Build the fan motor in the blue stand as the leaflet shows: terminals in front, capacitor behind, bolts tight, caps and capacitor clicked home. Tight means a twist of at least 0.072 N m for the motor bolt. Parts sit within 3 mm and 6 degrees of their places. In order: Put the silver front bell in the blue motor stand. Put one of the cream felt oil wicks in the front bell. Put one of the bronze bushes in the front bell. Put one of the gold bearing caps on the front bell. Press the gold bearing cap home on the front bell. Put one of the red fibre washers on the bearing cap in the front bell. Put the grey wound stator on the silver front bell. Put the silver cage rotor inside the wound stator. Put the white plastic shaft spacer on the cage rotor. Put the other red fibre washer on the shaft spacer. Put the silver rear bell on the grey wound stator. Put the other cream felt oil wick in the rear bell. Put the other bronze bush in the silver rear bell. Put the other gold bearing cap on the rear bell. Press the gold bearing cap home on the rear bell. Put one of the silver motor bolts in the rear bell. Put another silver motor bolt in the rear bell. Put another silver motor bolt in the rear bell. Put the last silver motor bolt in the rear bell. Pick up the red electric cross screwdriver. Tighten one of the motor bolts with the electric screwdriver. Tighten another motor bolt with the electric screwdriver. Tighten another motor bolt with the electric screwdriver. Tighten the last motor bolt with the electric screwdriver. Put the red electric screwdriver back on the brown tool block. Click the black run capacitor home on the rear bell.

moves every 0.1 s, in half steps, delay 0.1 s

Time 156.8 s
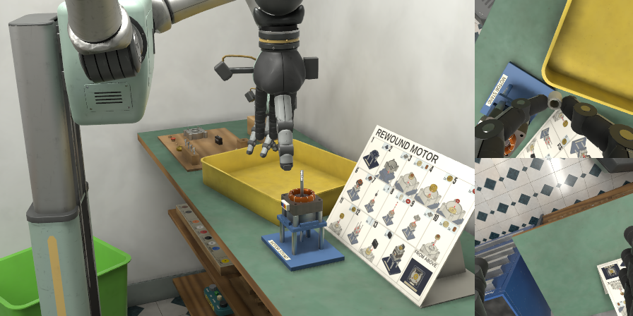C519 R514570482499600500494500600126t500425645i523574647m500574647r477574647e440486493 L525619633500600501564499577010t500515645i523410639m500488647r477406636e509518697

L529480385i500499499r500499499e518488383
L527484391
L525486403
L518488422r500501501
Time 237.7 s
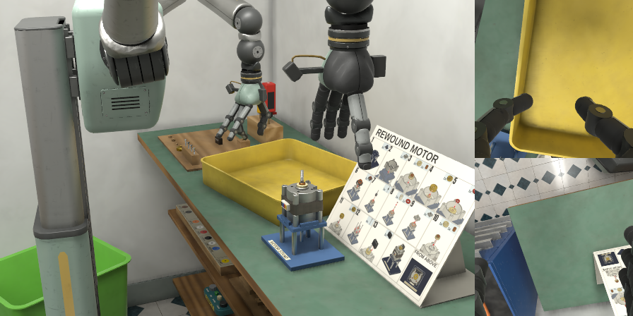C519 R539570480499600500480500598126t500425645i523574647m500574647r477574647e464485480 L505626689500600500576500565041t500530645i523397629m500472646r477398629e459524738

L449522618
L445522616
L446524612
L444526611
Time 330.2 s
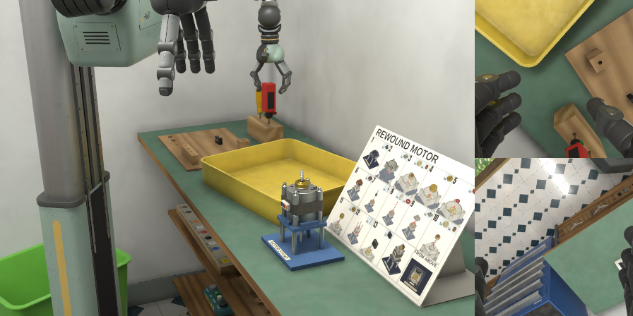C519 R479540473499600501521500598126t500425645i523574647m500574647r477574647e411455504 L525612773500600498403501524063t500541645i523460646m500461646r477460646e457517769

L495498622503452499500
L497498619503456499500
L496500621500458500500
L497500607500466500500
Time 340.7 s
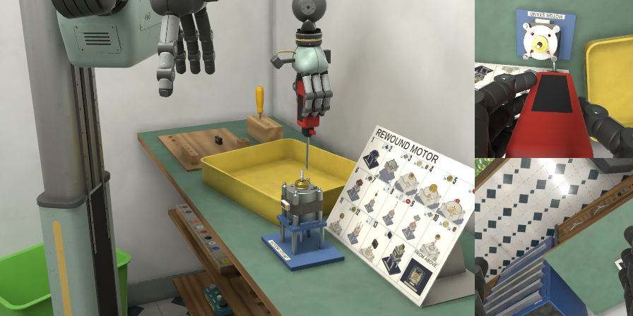C519 R478540473499600501521500598126t500425645i523574647m500574647r477574647e410455504 L539590610500600500465500594035t500526644i523475646m500473647r477476646e533492679

L500514504
L500512504498500499500
L498508503
L496504502
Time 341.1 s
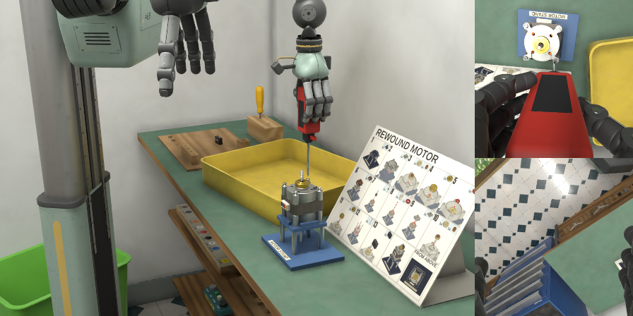C519 R479540473499600501521500598126t500425645i523574647m500574647r477574647e410455504 L539593610501600498465502594035t500526644i523475646m500473647r477476646e534494680

hold
L498498503
hold
hold
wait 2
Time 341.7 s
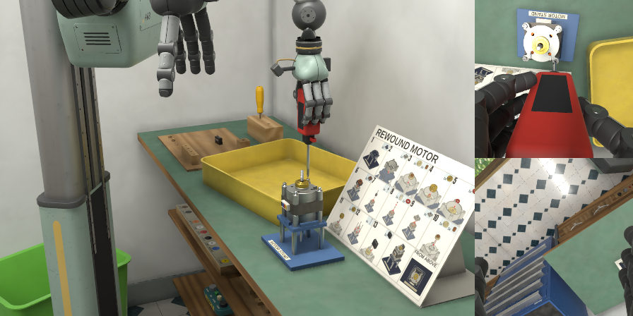C519 R479540473499600501521500598126t500425645i523574647m500574647r477574647e410455504 L539594610501600498465502594035t500526644i523475646m500473647r477476646e534495680

L497498505
L499498506
hold
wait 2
L497496501
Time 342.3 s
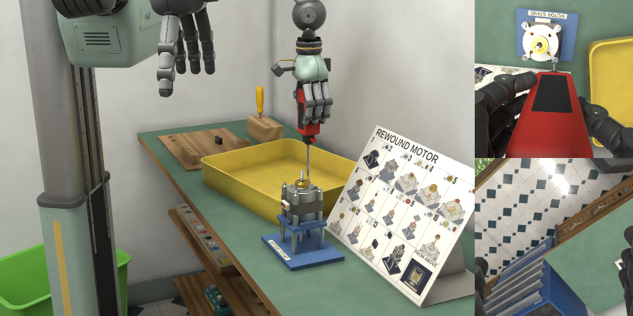C519 R479540473499600501521500598126t500425645i523574647m500574647r477574647e410455504 L540594610501600498465502594035t500526644i523475646m500473647r477476646e534495680

L498496499
L498496499
hold
L496496502498500499500
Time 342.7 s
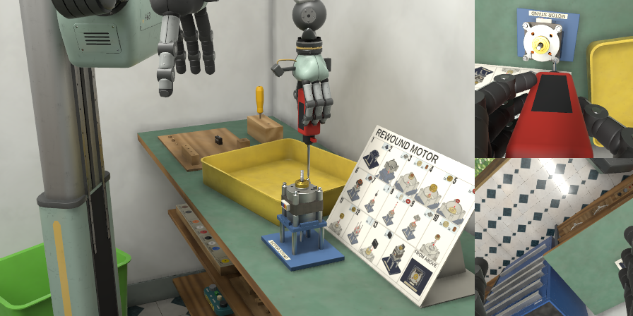C519 R479540473499600501521500598126t500425645i523574647m500574647r477574647e410455504 L540594610501600498465502594035t500526644i523475646m500473647r477476646e534495680

hold
Lt500463482m500526491r500523491
hold
L498500503
L499506502
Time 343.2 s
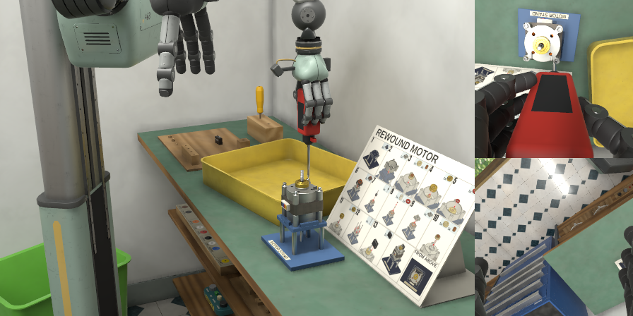C519 R479540473499600501521500598126t500425645i523574647m500574647r477574647e410455504 L539594610501600497465503594035t500526644i523475646m500473647r477476646e534495680

L499508502
L498508503
hold
hold
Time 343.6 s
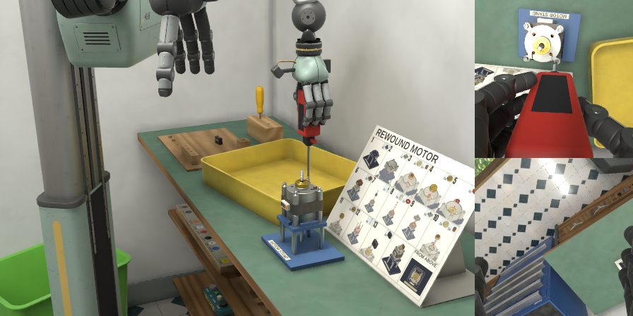C519 R478540473499600501521500598126t500425645i523574647m500574647r477574647e410455504 L539595610501600497465503594035t500526644i523475646m500473646r477476646e534496680

hold
hold
L499506502
hold
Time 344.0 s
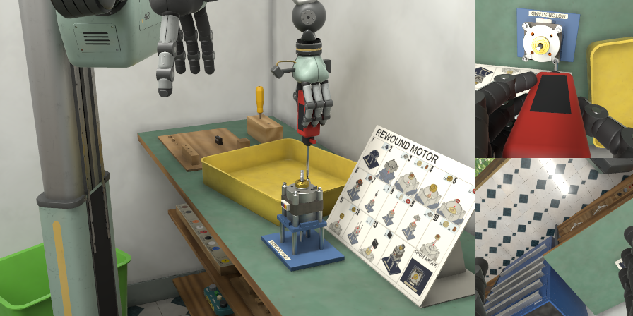C519 R478540473499600501521500598126t500425645i523574647m500574647r477574647e411455504 L540595610501600498465502594035t500526644i523475646m500473646r477476646e534496679

hold
hold
L497504505
hold
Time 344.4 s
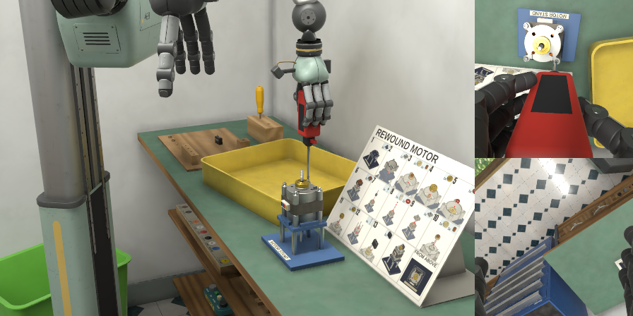C519 R478540473499600501521500598126t500425645i523574647m500574647r477574647e410455504 L540595610501600498465503594035t500526644i523475646m500473646r477476646e534496680

L498506503
hold
hold
hold
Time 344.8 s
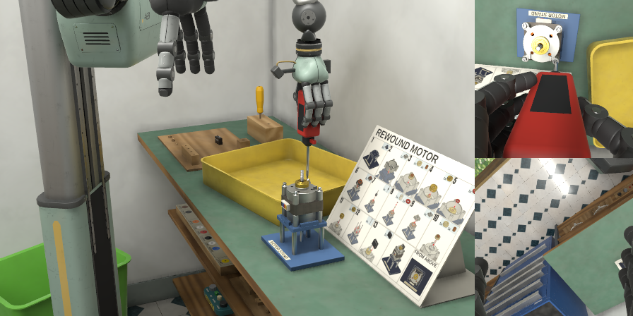C519 R478540473499600501521500598126t500425645i523574647m500574647r477574647e411455504 L539595610501600498465502594035t500526644i523475646m500473647r477476646e534496679

hold
hold
hold
hold
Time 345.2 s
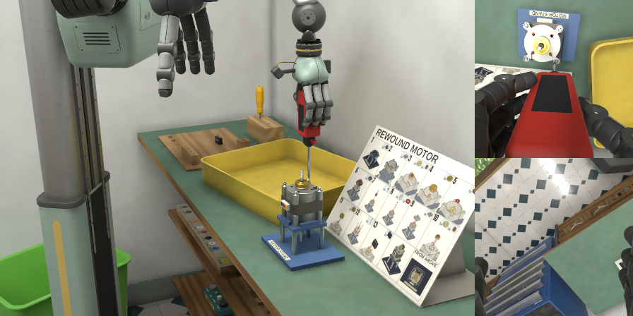C519 R478540473499600501521500598126t500425645i523574647m500574647r477574647e411455504 L540595610501600498465502594035t500526644i523475646m500473646r477476646e534496680

L498506503
hold
hold
L499506502
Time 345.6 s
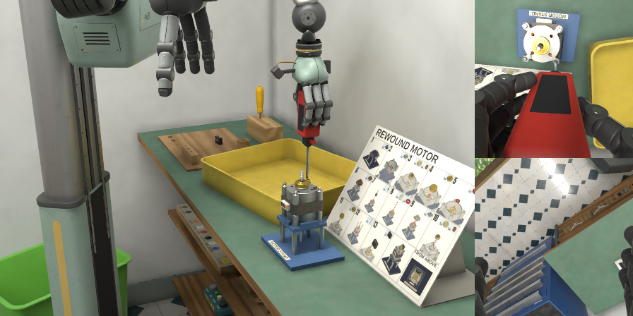C519 R478540473499600501521500598126t500425645i523574647m500574647r477574647e411455504 L539595610501600498465502594035t500526644i523475646m500473647r477476646e534496679

hold
hold
hold
hold
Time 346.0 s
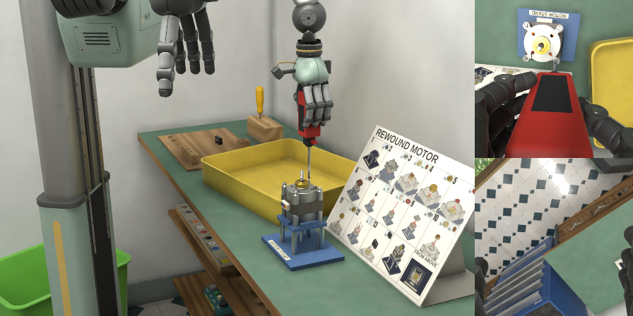C519 R478540473499600501521500598126t500425645i523574647m500574647r477574647e410455504 L540595610501600498465502594035t500526644i523475646m500473646r477476646e534496679

hold
L498506503t500464483
hold
hold
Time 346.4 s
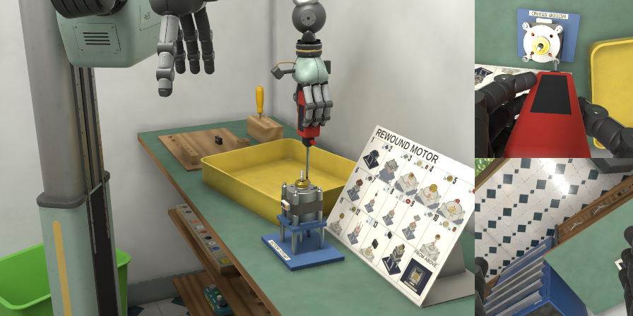C519 R478540473499600501521500598126t500425645i523574647m500574647r477574647e410455504 L540596610501600498465502594035t500526644i523475646m500473647r477476646e534496679

hold
hold
L496506502
hold
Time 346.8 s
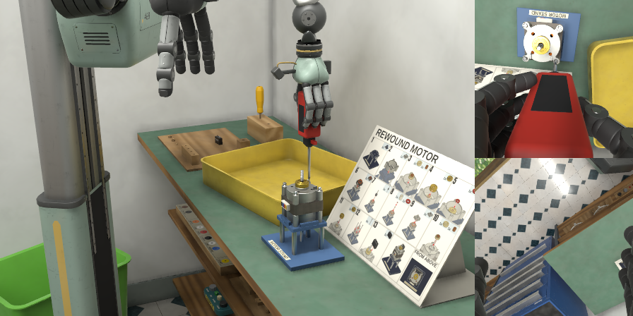C519 R478540473499600501521500598126t500425645i523574647m500574647r477574647e411455504 L540596610501600498465502594035t500526644i523475646m500473646r477476646e534496679

L497506505
hold
hold
L499506502
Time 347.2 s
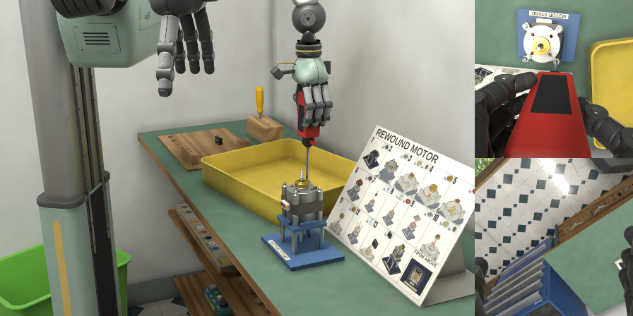C519 R478540473499600501521500598126t500425645i523574647m500574647r477574647e410455504 L539596610501600498465502594035t500526644i523475646m500473647r477476646e534496679

hold
hold
hold
hold
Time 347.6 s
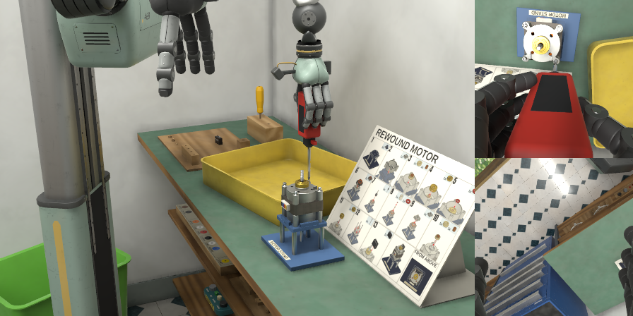C519 R478540473499600501521500598126t500425645i523574647m500574647r477574647e411455504 L540596610501600498465502594035t500526644i523475646m500473646r477476646e534496679

L497506505
hold
hold
hold
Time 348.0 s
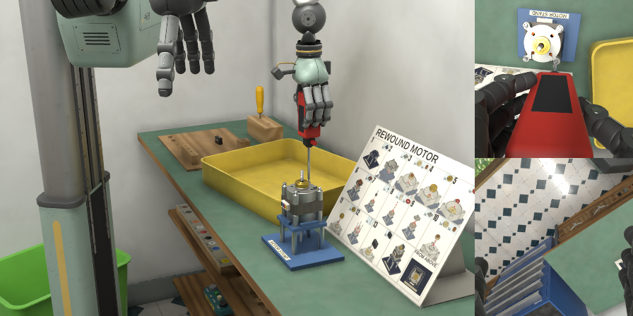C519 R478540473499600501521500598126t500425645i523574647m500574647r477574647e410455504 L540596610501600497465503594035t500526644i523475646m500473646r477476646e534496680

hold
hold
hold
hold
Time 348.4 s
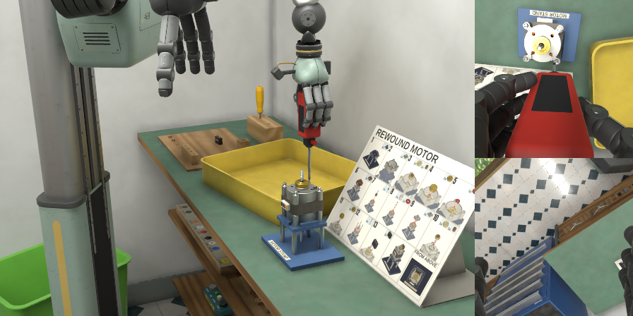C519 R478540473499600501521500598126t500425645i523574647m500574647r477574647e410455504 L540596610501600497465503594035t500526644i523475646m500473646r477476646e534496680

hold
hold
L498508503500502500500
hold
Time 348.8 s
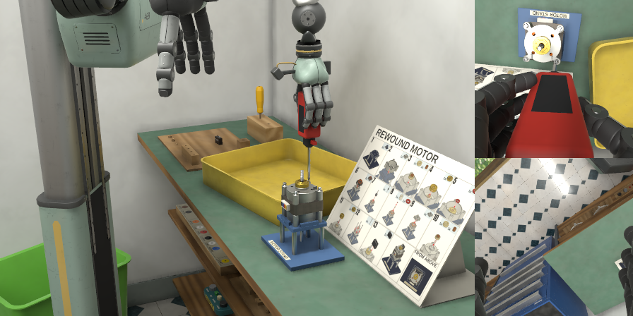C519 R478540473499600501521500598126t500425645i523574647m500574647r477574647e410455504 L540596610501600497466503594035t500526644i523475646m500473646r477476646e534496680

hold
L497506505
hold
L498506503500502500500
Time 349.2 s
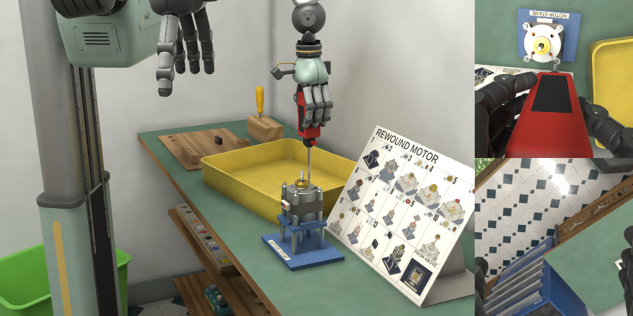C519 R478540473499600501521500598126t500425645i523574647m500574647r477574647e411455504 L540596610501600497466503594035t500526644i523475646m500473646r477476646e534496680

hold
hold
hold
hold
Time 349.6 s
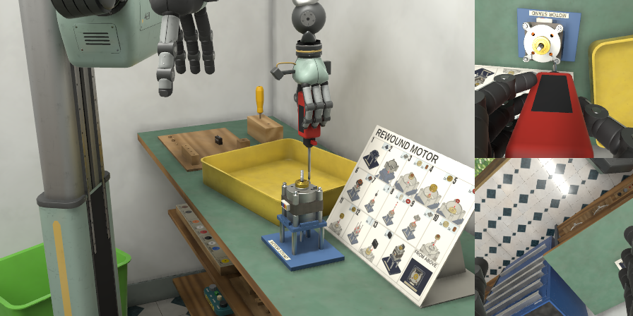C519 R478540473499600501521500598126t500425645i523574647m500574647r477574647e410455504 L540596610501600497467503594035t500526644i523475646m500473646r477476646e534496680

hold
L498508503500502500500
hold
L497506505
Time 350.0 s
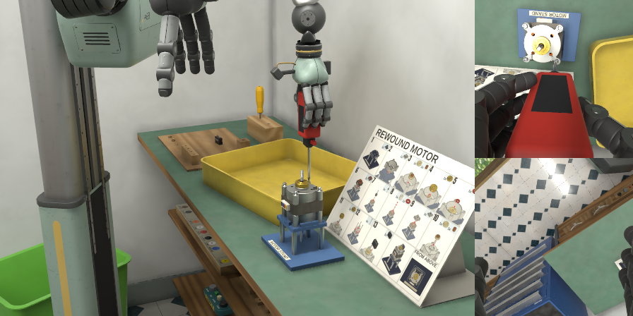C519 R478540473499600501521500598126t500425645i523574647m500574647r477574647e410455504 L540596610501600497468503595035t500526644i523475646m500473646r477476646e534496680

hold
hold
L498506503500502500500
hold
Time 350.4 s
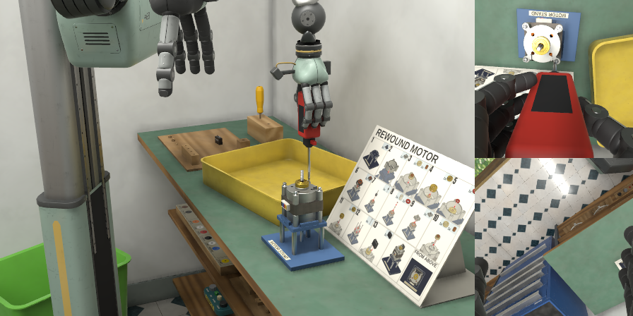C519 R478540473499600501521500598126t500425645i523574647m500574647r477574647e411455504 L540596610501600497468503595035t500526644i523475646m500473646r477476646e534496680

hold
hold
hold
hold
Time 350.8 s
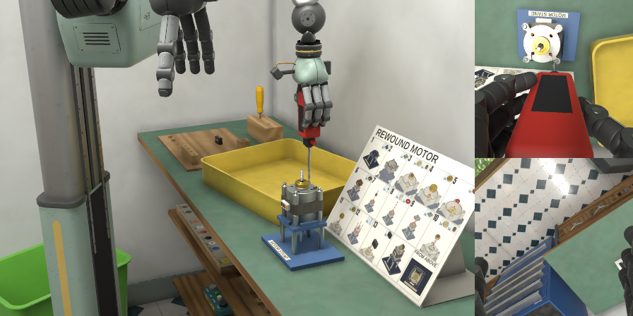C519 R478540473499600501521500598126t500425645i523574647m500574647r477574647e410455504 L540596610501600497469503595035t500526644i523475646m500473646r477476646e534496680

L498506503500502500500t500464484i500524491m500526490
hold
hold
hold
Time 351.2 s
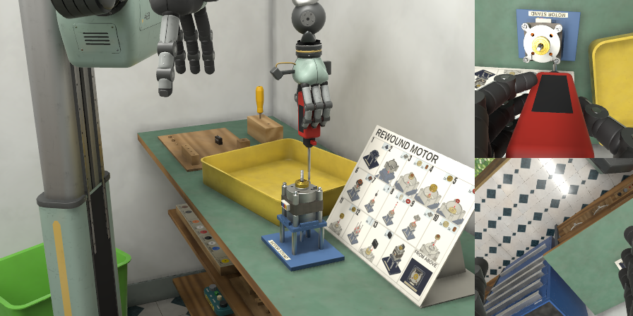C519 R478540473499600501521500598126t500425645i523574647m500574647r477574647e411455504 L540596610501600498469503595035t500526644i523476646m500473646r477476646e534496680

hold
L498508503500502500500
hold
L496506502
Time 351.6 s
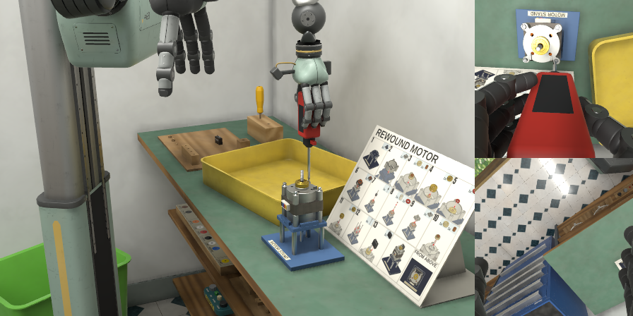C519 R478540473499600501521500598126t500425645i523574647m500574647r477574647e411455504 L540596610501600498470503595035t500526644i523476646m500473646r477477646e534496679

hold
L498506503
L498506503499502502500
hold
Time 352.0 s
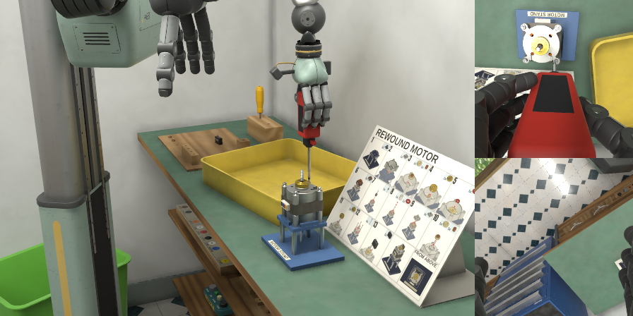C519 R478540473499600501521500598126t500425645i523574647m500574647r477574647e411455504 L540596610501600498470502596035t500526644i523476646m500473646r477477646e534496679

hold
hold
hold
L498506503500502500500
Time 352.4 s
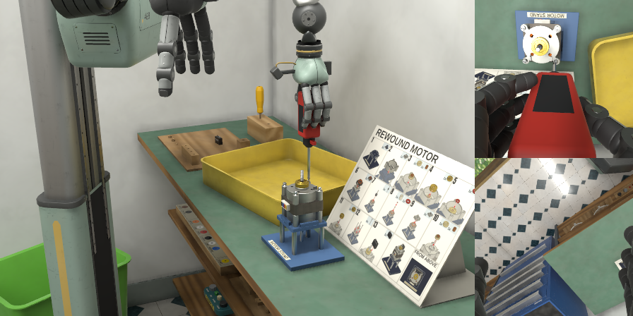C519 R478540473499600501521500598126t500425645i523574647m500574647r477574647e411455504 L540596610501600498471502596035t500526644i523476646m500473646r477477646e534496679

hold
hold
hold
hold
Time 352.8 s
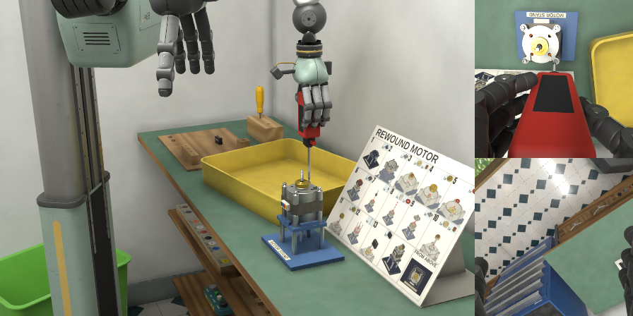C519 R478540473499600501521500598126t500425645i523574647m500574647r477574647e411455504 L540596610501600498472502596035t500526644i523476646m500473646r477477646e534496679

L496506502498502499500
hold
hold
hold
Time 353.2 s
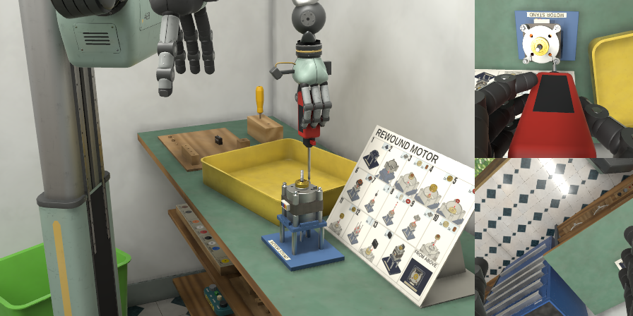C519 R478540473499600501521500598126t500425645i523574647m500574647r477574647e411455504 L540596610501600498473503596035t500526644i523476646m500473646r477477646e534496679

hold
hold
hold
hold
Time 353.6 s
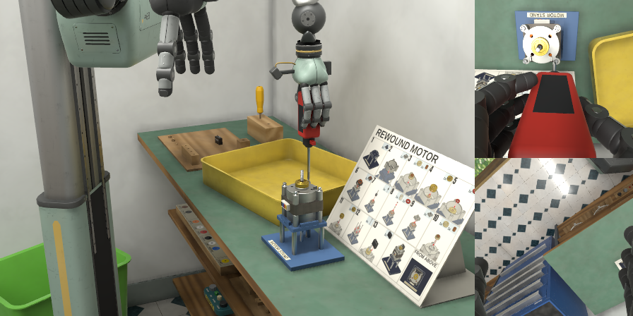C519 R478540473499600501521500598126t500425645i523574647m500574647r477574647e411455504 L540596610501600498473503596035t500526644i523476646m500474646r477477646e534496679

hold
L498506503500502500500
hold
hold
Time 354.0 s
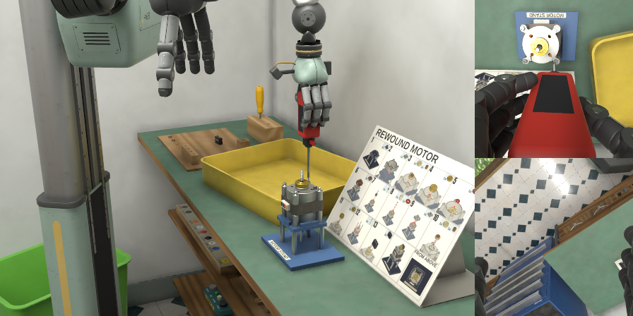C519 R478540473499600501521500598126t500425645i523574647m500574647r477574647e411455504 L540596610501600498473502596035t500526644i523476646m500474646r477477646e534496679

hold
hold
hold
hold
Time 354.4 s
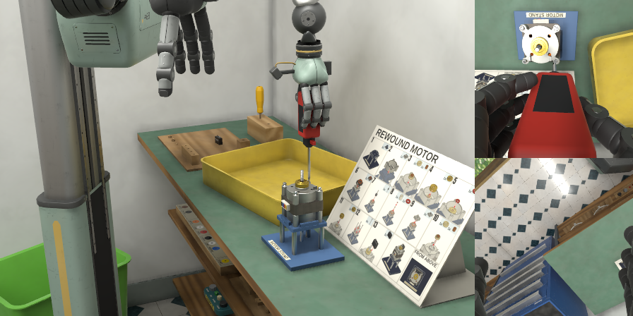C519 R478540473499600501521500598126t500425645i523574647m500574647r477574647e411455504 L540596610501600498473502596035t500526644i523476646m500474646r477477646e534496679

L496506502500502500500
hold
L498506503
hold
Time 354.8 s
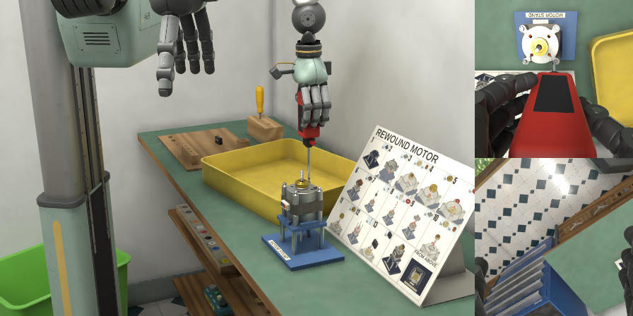C519 R478540473499600501521500598126t500425645i523574647m500574647r477574647e411455504 L540596610501600498474502597035t500526644i523476646m500474646r477477646e534496679

hold
hold
hold
L498502503
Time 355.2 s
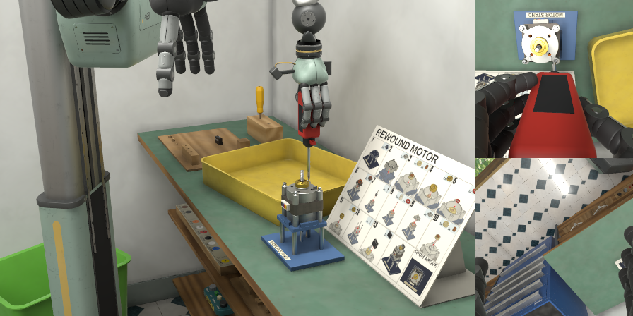C519 R478540473499600501521500598126t500425645i523574647m500574647r477574647e411455504 L540596610501600498474502597035t500526644i523476646m500474646r477477646e534496679

L498498503
L496496502498494499500
L496496502498488499500
L498496503500490500500
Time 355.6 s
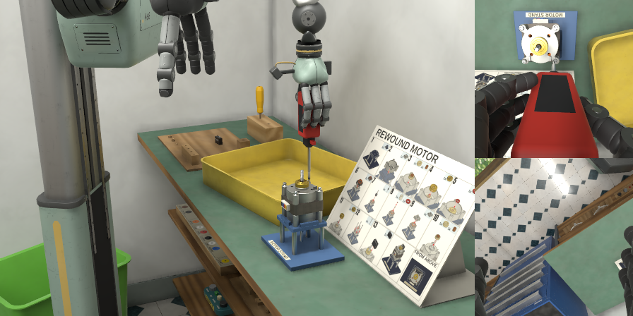C519 R479540473499600501521500598126t500425645i523574647m500574647r477574647e410455504 L540596610501600498471502596035t500527645i523476646m500474646r477477646e534496680

hold
hold
hold
L496492502498504499500
